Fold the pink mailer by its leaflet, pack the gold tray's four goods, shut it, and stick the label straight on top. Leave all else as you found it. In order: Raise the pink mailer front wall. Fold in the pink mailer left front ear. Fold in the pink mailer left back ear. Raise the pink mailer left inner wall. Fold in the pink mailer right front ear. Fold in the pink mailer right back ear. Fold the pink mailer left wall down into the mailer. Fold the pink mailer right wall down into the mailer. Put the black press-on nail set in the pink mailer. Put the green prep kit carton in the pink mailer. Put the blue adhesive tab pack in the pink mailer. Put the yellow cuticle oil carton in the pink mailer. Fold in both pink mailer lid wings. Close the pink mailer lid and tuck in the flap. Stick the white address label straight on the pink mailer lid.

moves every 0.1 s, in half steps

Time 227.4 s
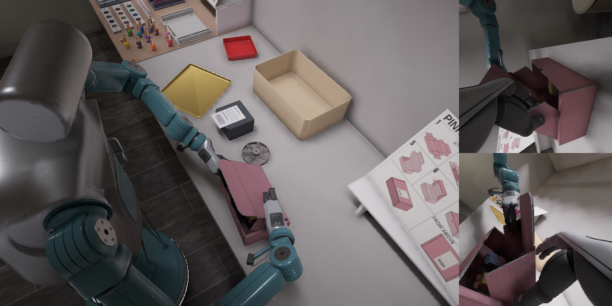C555 R531726357503586552492449585082t515498624i521595625m504595625e478700269 L505729397579559518473506596000t517457622i522445624m505443624e415694466

R501530506 Lt504481491i498515493m500505498
R501536506500498500500 Lt501493497i500505498m500502499
R501532502 Lt500501500i501500500m500499500
R498534501 Lt501502500i501499500m500498500
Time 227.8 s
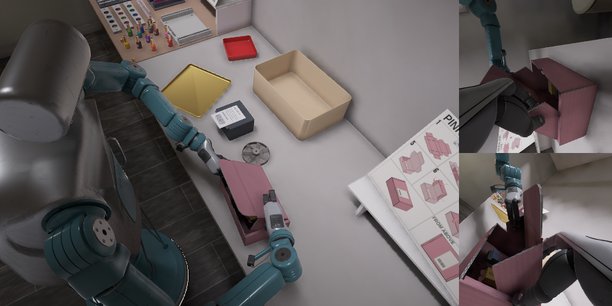C555 R531729357503586551492449586079t516501625i521595625m504595625e478701271 L505729397579559518473506596000t516458622i521444624m505443624e415694466

R497534504t499497500 L500502500t501502500i501498500m500498500
L495498498t501502500i501498500m500497500
Rt498494499 L485490497t500507500i501494500m500494500
Rt498493499 L461476492t499511502i500492501m500493501e484494513
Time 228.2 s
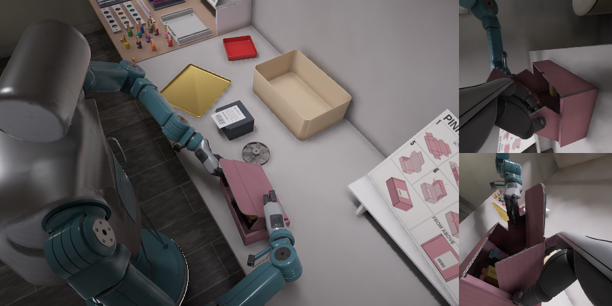C555 R531730357503587550492451587078t516502625i521596625m504595625e478700271 L501727396579559518473506596009t517463622i522440624m505438624e414694466

Rt498492499 L442466491t499511502m500494501
Rt497491499 L450474517497500506500t499508502i499495501
Rt497490499 L470490549494498515500
L483492569492494523500m500499500
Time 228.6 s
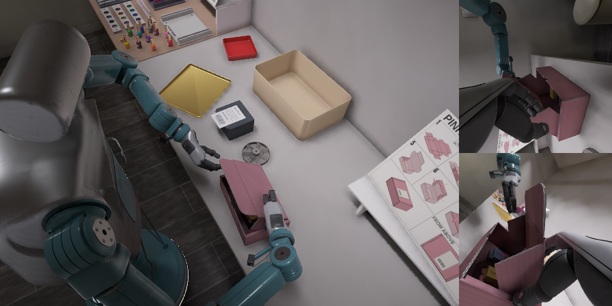C555 R531729357503587550492451587079t516501625i521596625m504595625e478700271 L491723402574565517472507596024t515472624i521434625m505434625e408689473

Rt497489498i501500500 L483488569489492529500t500501500i500499500
Rt497489498 L487476555487490535500t500501500
Rt497488498 L493466536486490536500
Ri501500501 L501454511484492537500
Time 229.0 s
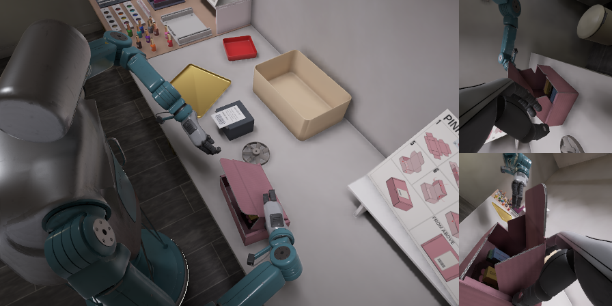C555 R531729357503587550492451587080t516501625i521596625m504595625e478700271 L487717412555582514463508593025t515473624i521433625m505433625e406675481

Rt497488497 L506446490484492537500
Rt497487497 L511446478487492537500
Rt499498499i500496500m500498500 L512450473488492536500
Rt499509501i500490501m500495500 L520454457489492529500
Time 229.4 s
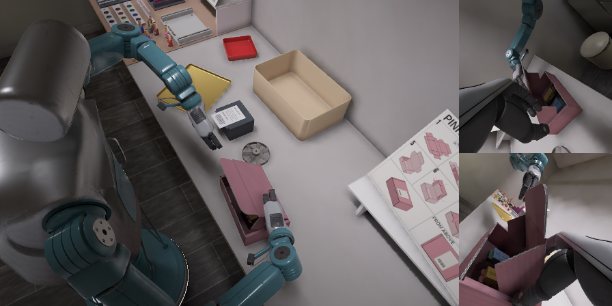C555 R531729357503587550492451587080t516500625i521596626m504595625e478701271 L488707408534594509456507590025t515473624i521433625m505433625e417667480

Rt500517501i499486501m500493500 L528464443491494521500
Rt500511501i500490501m500496500 L540480427
Rt499505501i500494501m501500500 L547492416497500504500e583500444
Rt499500500i501499500m500503500 L550500413e581500436
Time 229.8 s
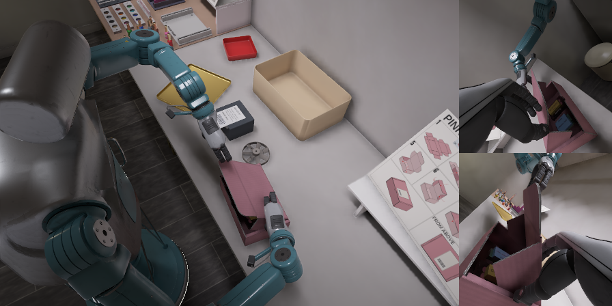C555 R531730356503587549493451587070t517505626i520591626m504590625e478700270 L494702392524597506454506588025t515473624i521433625m505433625e434666471

Rt499497500i501500500 L550502413
Rt498496500i501501500m500503500 L546506410
Rt498495500i501502500 L537512411
Rt498494499m500502500 L513530417
